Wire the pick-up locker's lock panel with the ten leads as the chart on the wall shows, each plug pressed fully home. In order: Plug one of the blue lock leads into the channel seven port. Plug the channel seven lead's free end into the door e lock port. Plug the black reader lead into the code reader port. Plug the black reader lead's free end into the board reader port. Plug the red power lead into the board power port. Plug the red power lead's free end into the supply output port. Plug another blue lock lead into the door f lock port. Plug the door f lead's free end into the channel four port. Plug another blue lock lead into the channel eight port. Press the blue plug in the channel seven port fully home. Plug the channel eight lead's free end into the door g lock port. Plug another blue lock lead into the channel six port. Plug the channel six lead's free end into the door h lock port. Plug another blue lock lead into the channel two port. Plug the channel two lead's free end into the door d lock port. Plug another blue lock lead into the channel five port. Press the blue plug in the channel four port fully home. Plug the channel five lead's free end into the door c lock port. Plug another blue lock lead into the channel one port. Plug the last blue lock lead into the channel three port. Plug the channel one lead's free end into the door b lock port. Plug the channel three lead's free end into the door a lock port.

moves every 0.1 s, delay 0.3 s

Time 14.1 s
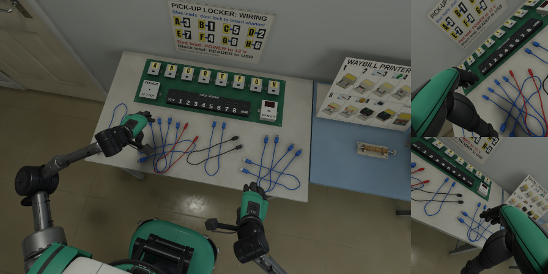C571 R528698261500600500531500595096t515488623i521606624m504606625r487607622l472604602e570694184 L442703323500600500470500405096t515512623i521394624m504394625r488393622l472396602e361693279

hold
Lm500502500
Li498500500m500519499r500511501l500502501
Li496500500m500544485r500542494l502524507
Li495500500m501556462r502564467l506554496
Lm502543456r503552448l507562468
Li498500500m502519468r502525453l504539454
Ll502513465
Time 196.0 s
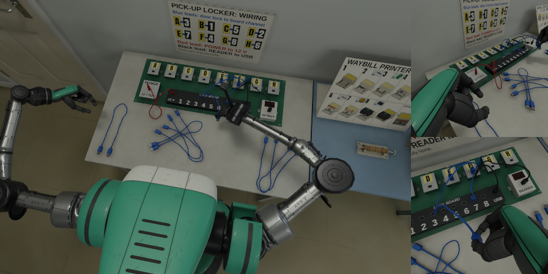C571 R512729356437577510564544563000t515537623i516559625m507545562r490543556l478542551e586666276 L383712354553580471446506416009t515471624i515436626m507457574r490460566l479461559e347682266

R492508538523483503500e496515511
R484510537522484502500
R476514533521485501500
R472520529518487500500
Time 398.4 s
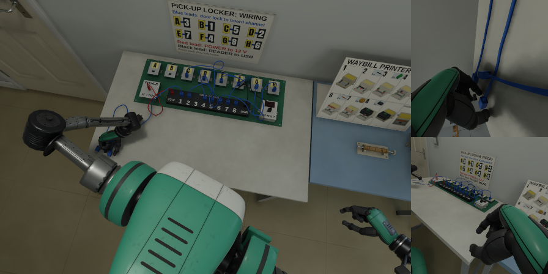C571 R615712251446583515485473595012t515528624i515566626m506544574r490540566l479539560e586691168 L388762322477570432595501469017t514476624i515431625m506457574r490460566l478461559e379665312

hold
Lt500496500i500504500
Lt500496500i500504500
Lt501496500i501505500
L500500500t501496500i501505500
Lt501496500i501506500
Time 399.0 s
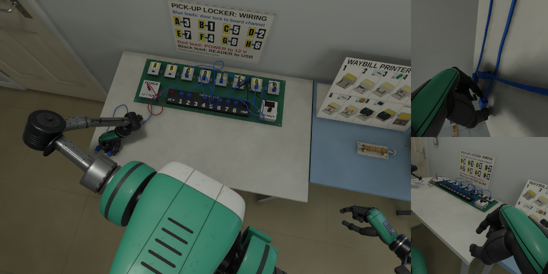C571 R615712251446583515485473595012t515528624i515566626m506544574r490540566l479539560e586691168 L388762322477570432595501469012t514472624i515434625m506457574r490460566l478461559e378665312

Lt500496500i500506500
Lt500496500i501506500
Lt500497499i501506498
Lt502488496i503515495m500500498r500500498l501500499
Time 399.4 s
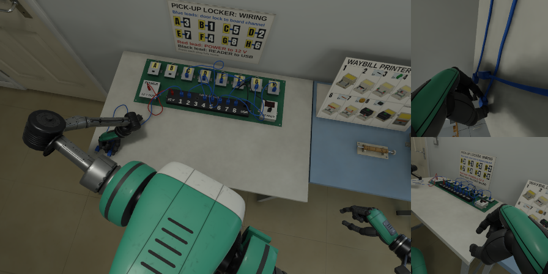C571 R615712251446583515485473595012t515528624i515566626m506544574r490540566l479539560e586691168 L388762322477570433595501469005t515468624i515438626m506457574r490460566l478461559e378665312

Lt502479492i504523490m500500497r500500497l501500497
Lt503475490i505525489
Lt503475490i505526489m500500497r500500497
Lm500500497r500500497l501499498
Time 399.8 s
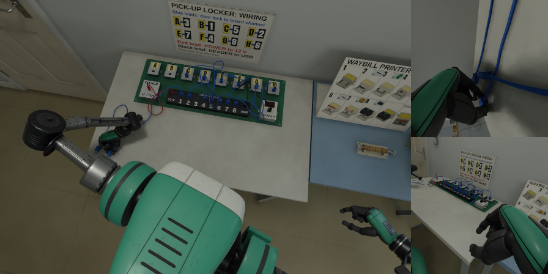C571 R615712251446583515485473595012t515528624i515566626m506544574r490540566l479539560e586691168 L388762322477570433595501469003t515466624i516440626m506457573r490460565l479461559e378665312

Lm500500497l501499498
Lm500500497r500500497l500499498
hold
Lm500500497r500499497l500500498
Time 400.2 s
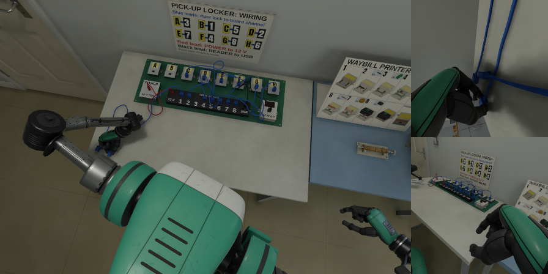C571 R615712251446583515485473595012t515528624i515566626m506544574r490540566l479539560e586691168 L388762322477570432595501469002t515466624i516441626m507457569r490460561l479460555e378665312

hold
Lm500500497r500499498l500499498e495507496
Le493510494
L500495500m500499498r499499498
L500484501
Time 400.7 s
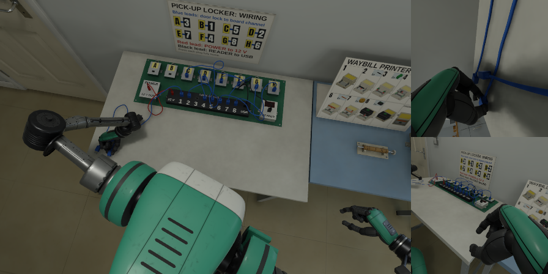C571 R615712251446583515485473595012t515528624i515566626m506544574r490540566l479539560e586691168 L388762322477570432595501469002t515466624i516441626m507456565r490459558l479460553e378665311

L502470505501500499500t502479492i504522491m500499498l500499499
L505460511502501498500t502486495i503515494r500498499
L508453519507503497500t501488496i502513495e503468479
L510451524512505494500t502485495i503516494
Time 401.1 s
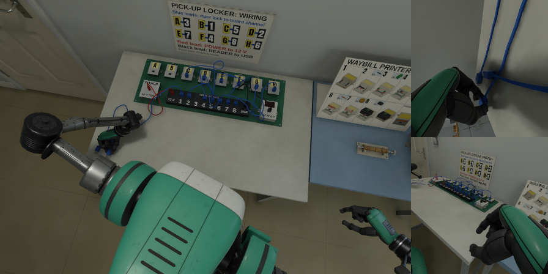C571 R615712251446583515484473595012t515528624i515566626m506544574r490540566l479539560e586691168 L388756323478571433595500469003t515466624i516441626m507455563r490458556l478459552e378661308

L512454529516505492500t502482494i503518493
L514460533518505492500t503480493i504521492
L517468536519505492500t502482494i502519493
L518476539521505491500t503480493i501521491
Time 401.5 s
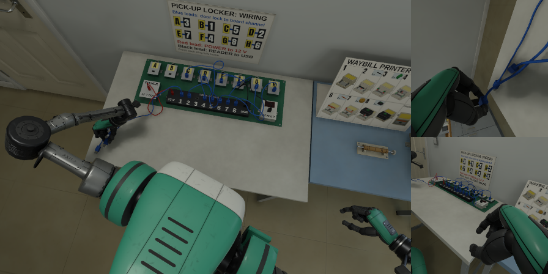C571 R615712251446583515485473595012t515528624i515566626m506544574r490540566l479539560e586691168 L391740331479580443593499464003t515466624i516441626m507455562r490457556l478458551e379651301

L518482541522503491500t505478492i500523490
L518487542523502491500t506475490i504525488
L518491541523501491500i505525489e491515503
L518494541524500491500t504475490
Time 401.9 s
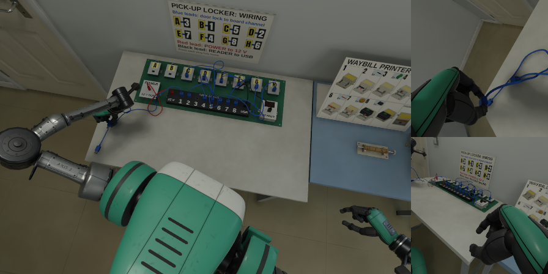C571 R615712251446583515485473595012t515528624i515566626m506544574r490540566l479539560e586691168 L399727349488596473590500457003t514466624i516441626m507455562r490457556l478458551e378646292

L519496542524498491500i505524489
L519499543523497492500
L520500543523496492500
L521502544522495492500
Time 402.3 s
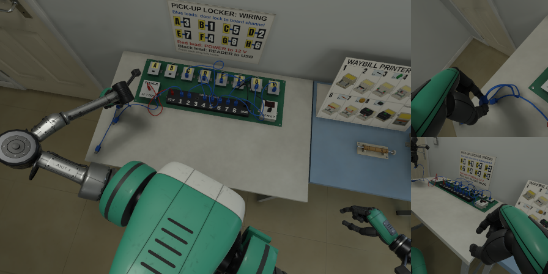C571 R615712250446583515485473595012t515528624i515566626m506544574r490540566l479539560e586691168 L407724368500600506591503458003t516466624i516442626m507455562r490457556l478458551e375652294

L521503542520495493500
L520504539518495494500
L520504536516495495500
L517504530512495496500
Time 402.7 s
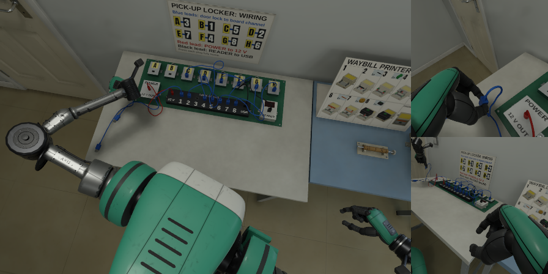C571 R615712251446583515485473595012t515528624i515566626m506544574r490540566l479539560e586691168 L416724387508593536593505464003t516466624i516442625m507455562r490457556l478458551e374664305

L511505522509495497500e515591516
L510505517507496498500e520566512
L512504516506497499500
L513503517506497499500
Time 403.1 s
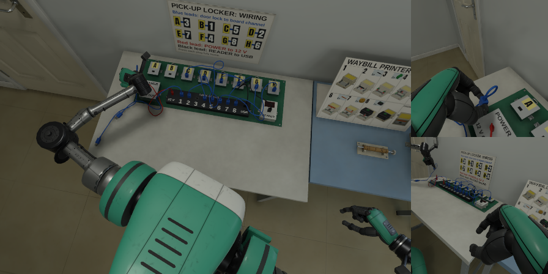C571 R615712251446583515485473595012t515528624i515566626m506544574r490540566l479539560e586691168 L422725399511586550595505471003t516466624i516442625m507455562r490457556l478458551e375687313

L518506522508496498500t503477491i504522491
L529512531510495497500t503476490i504523490
L541519534510494497500t503478492i504521492
L548526528509495498500t503476490i502524489
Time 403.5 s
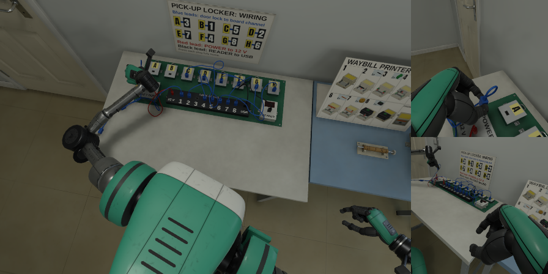C571 R615712250446583515484473595012t515528624i515566626m506544574r490540566l479539560e586691168 L427726408510580559597505477003t516466624i516441626m507455562r490457556l478458551e386711319

L545531518507497498500t504476490i500525488
L534534511t504476490i499526487
L522533506i503527488
L511529503501500500500
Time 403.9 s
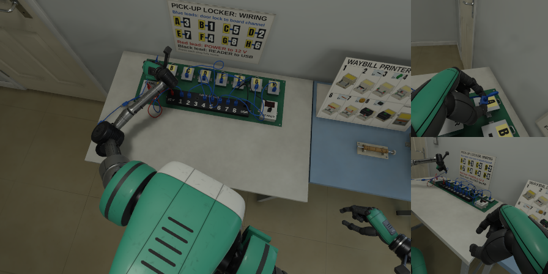C571 R615712251446583515484473595012t515528624i515566626m506544574r490540566l479539560e586691168 L442734420508573568599504484002t513465624i519441626m507455562r490457556l478458551e402721326

L505521501t505477492i503524490
L501511500t504485495i502517493
Lt504488497i502514495
hold
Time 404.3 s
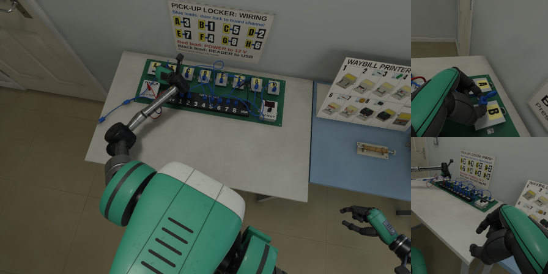C571 R615712251446583515485473595012t515528624i515566626m506544574r490540566l479539560e586691168 L451748423508571570599504485002t513465624i516441626m507455562r490457556l478458551e412728327

hold
hold
hold
hold
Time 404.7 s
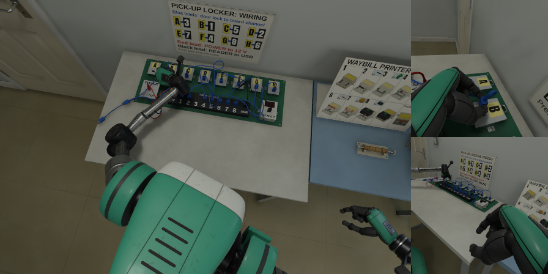C571 R615712251446583515485473595012t515528624i515566626m506544574r490540566l479539560e586691168 L450749423508571570599504485004t514467625i516441626m507455562r490457556l478458551e412728327

hold
hold
hold
hold
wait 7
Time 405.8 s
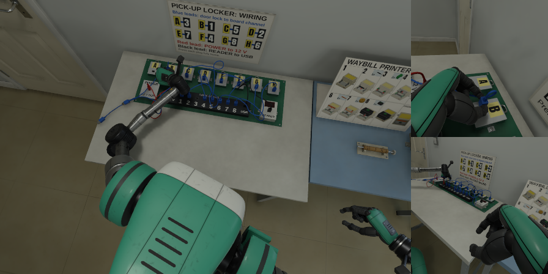C571 R615712251446583515485473595012t515528624i515566626m506544574r490540566l479539560e586691168 L450749423508571570599504485004t514467625i516441626m507455562r490457556l478458551e412728327

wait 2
L502501498501499498500
L503502497502498495500
L502503497503498494500
L500503498503499495500
L499502499502499497500
hold
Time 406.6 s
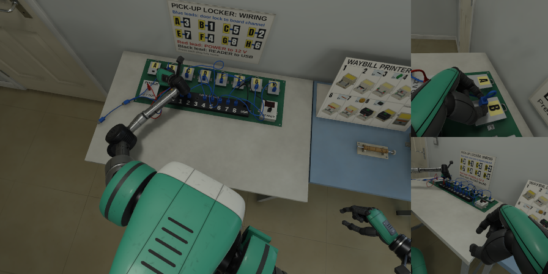C571 R615712251446583515485473595012t515528624i515566626m506544574r490540566l479539560e586691168 L451749422510569571599500487004t514467625i516441626m507455562r490457556l478458551e412729326

hold
hold
hold
hold
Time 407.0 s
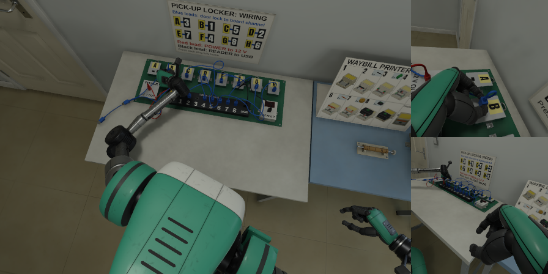C571 R615712251446583515485473595012t515528624i515566626m506544574r490540566l479539560e586691168 L451750422511567573599497488004t514467625i516441626m507455562r490457556l478458551e412730325

hold
hold
hold
hold
